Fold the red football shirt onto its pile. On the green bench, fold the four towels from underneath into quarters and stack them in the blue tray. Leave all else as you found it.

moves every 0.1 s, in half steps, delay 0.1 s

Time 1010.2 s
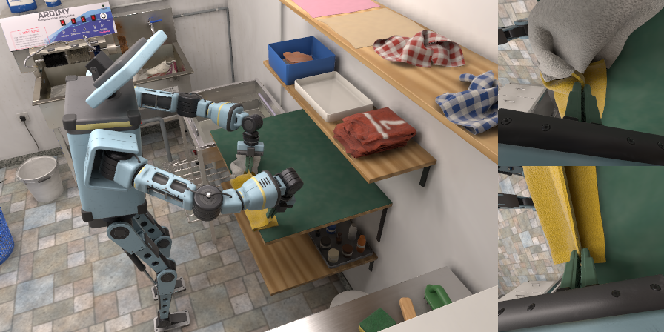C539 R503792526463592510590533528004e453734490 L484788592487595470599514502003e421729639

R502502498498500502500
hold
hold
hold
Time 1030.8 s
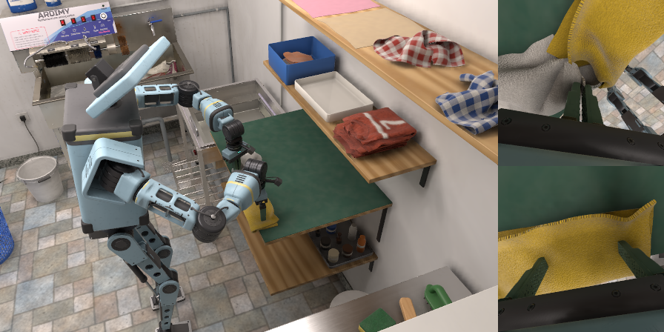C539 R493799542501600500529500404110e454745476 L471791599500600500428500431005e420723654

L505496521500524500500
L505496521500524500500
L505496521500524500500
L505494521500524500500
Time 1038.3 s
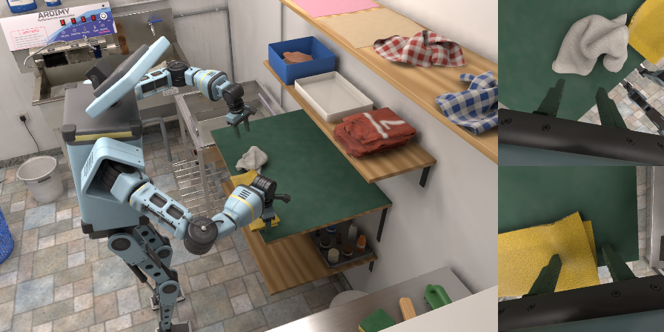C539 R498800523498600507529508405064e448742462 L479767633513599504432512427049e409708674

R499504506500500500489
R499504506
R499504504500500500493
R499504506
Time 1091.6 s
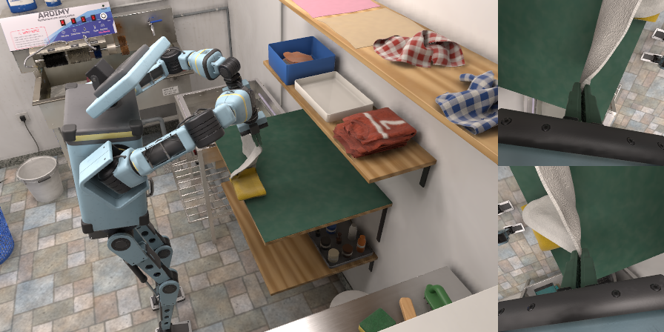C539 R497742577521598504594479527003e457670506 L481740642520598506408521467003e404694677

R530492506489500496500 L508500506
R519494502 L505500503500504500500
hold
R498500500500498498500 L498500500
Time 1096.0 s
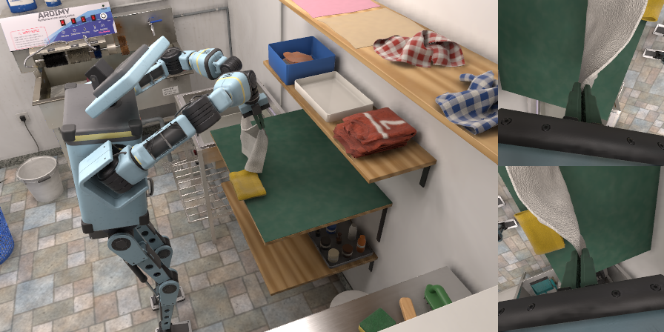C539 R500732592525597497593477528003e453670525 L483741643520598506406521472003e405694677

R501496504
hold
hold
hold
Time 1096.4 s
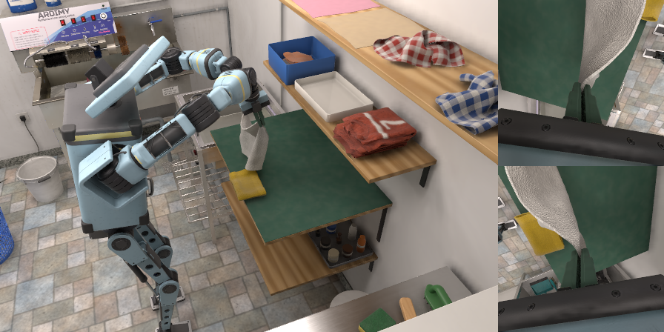C539 R500731593525597497593476528003e452670526 L483741643520598506406521472003e405694677

hold
hold
hold
hold
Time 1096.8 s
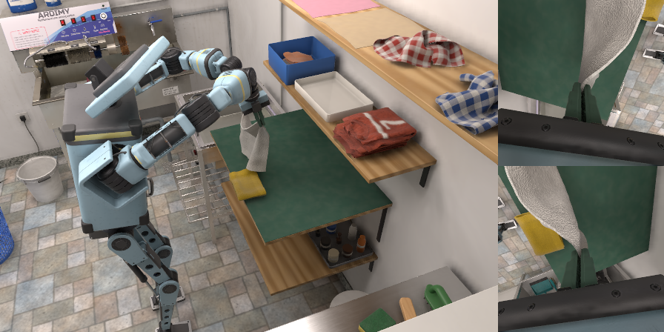C539 R500731593525597497593476528003e452670526 L483741643520598506406521472003e405694677

hold
hold
hold
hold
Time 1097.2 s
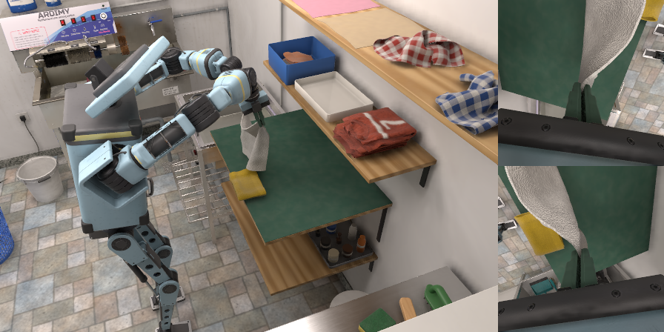C539 R500731593525597497593476528003e452670526 L483741643520598506406521472003e405694677

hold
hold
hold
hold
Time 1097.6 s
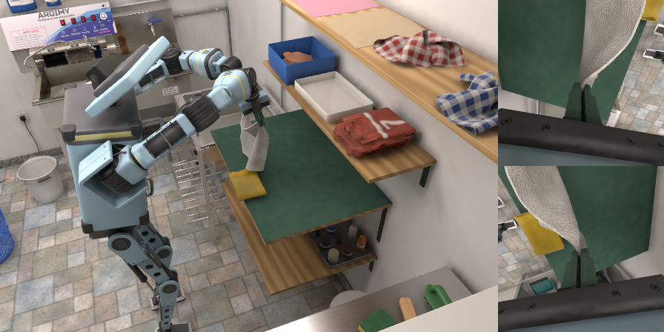C539 R500731593525597497593476528003e452670526 L483741643520598506406521472003e405694677

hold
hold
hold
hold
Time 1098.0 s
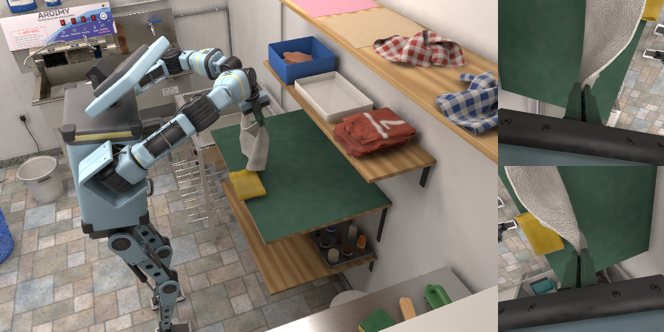C539 R500731593525597497593476528003e452670526 L483741643520598506406521472003e405694677

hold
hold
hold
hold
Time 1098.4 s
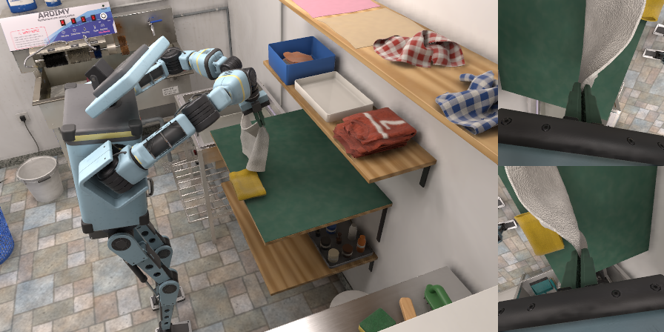C539 R500731593525597497593476528003e452670526 L483741643520598506406521472003e405694677

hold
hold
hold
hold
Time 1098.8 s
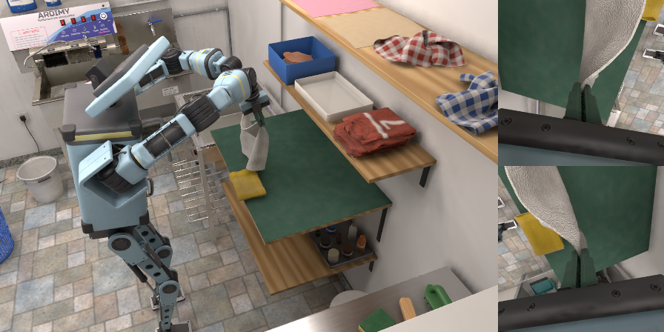C539 R500731593525597497593476528003e452670526 L483741643520598506406521472003e405694677

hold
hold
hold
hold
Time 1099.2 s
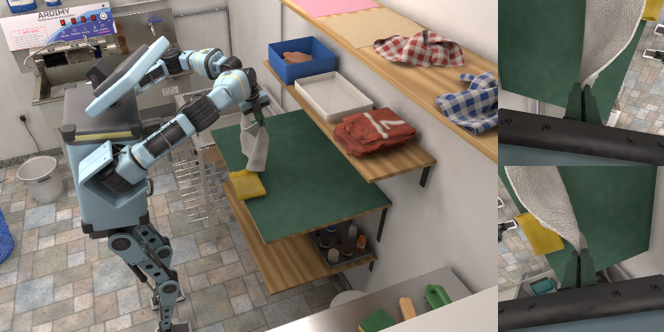C539 R500731593525597497593476528003e452670526 L483741643520598506406521472003e405694677

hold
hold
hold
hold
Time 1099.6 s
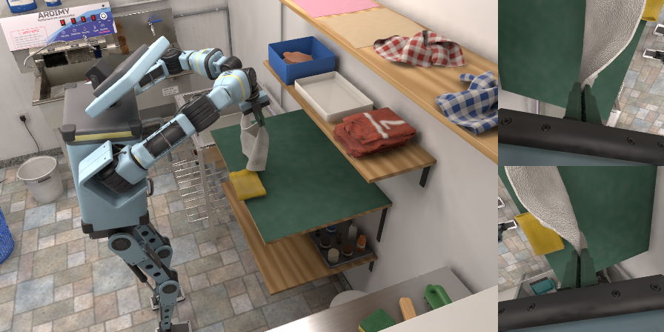C539 R500731593525597497593476528003e452670526 L483741643520598506406521472003e405694677

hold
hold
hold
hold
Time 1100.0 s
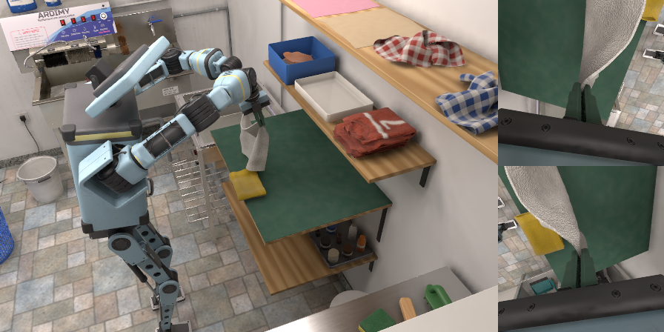C539 R500731593525597497593476528003e452670526 L483741643520598506406521472003e405694677

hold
R503500495500500498500 L502500500
R506500490
R511502483 L504498501
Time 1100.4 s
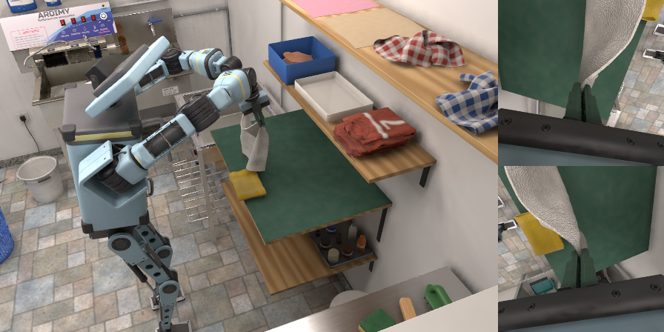C539 R500731593526597497593476528003e452670526 L483741643520598506406521472003e405694677

R511502477498500500500 L506498501
R513504475496500499500 L506498501
R513504477 L504498501
R511504477498500498500 L505498503502500498500
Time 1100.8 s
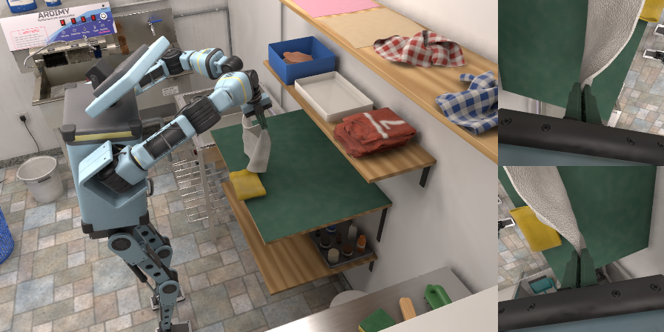C539 R503731588526596495593476528003e453670523 L484740643520598506406521472003e405694676

R511504477 L506498501
R509506477496500501500 L506498501
R509510477496502501500 L506498501
R507512478496502501500 L506500501
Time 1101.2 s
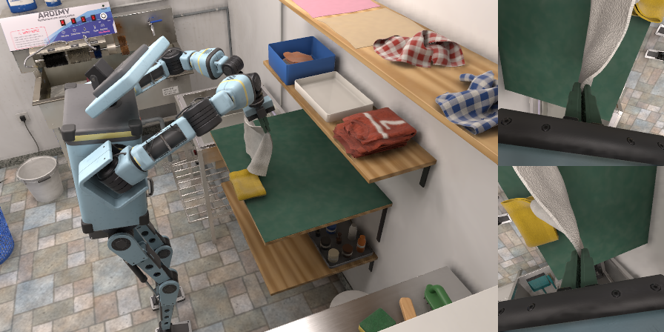C539 R505732583527596493593476529003e454670520 L485740643521598507407522471003e406694676

R507512478496500501500 L504500501
R506510482496500501500 L504498501
R503508487
hold
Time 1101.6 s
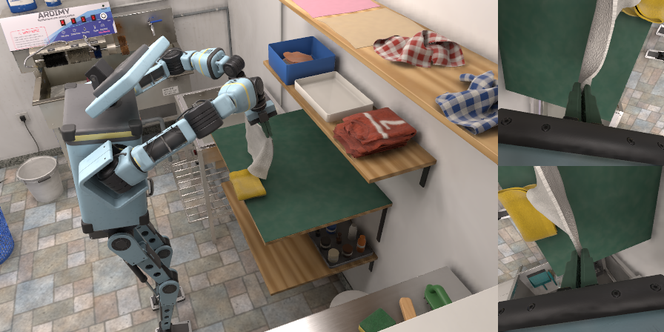C539 R507735579526596491593478528003e455671518 L486740644521598506407522471003e406694675

hold
hold
hold
hold
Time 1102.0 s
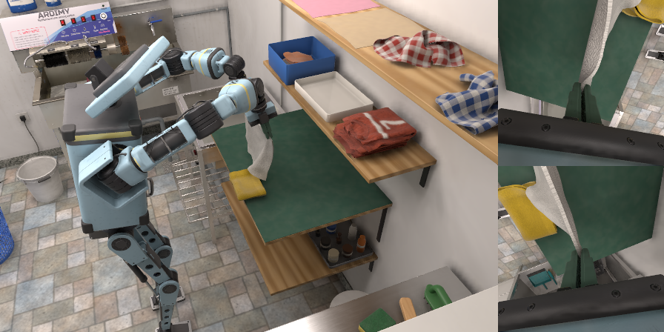C539 R507735578526596490593478528003e455671517 L486740644521598506407522471003e406694675

hold
hold
hold
hold
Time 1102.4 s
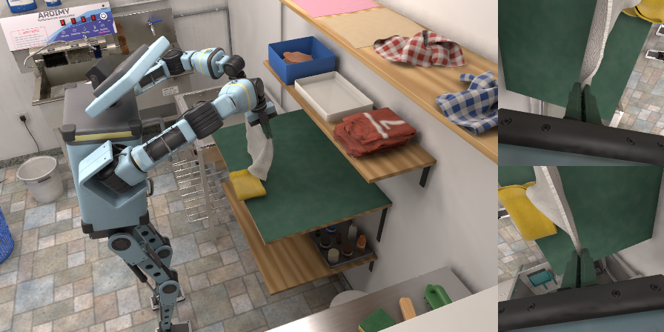C539 R507735578526596490593478528003e455671517 L486740644521598506407522471003e406694675

hold
hold
hold
hold
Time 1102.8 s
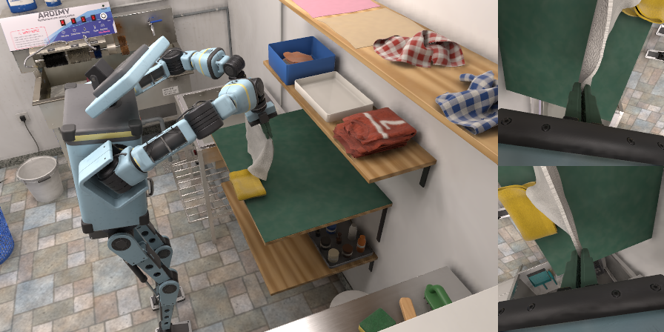C539 R507735578526596490593478528003e455671517 L486740644521598506407522471003e406694675

hold
hold
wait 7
R506500501497500497500 L504502501502500498500
R513502503497500495500 L509502502501500496500
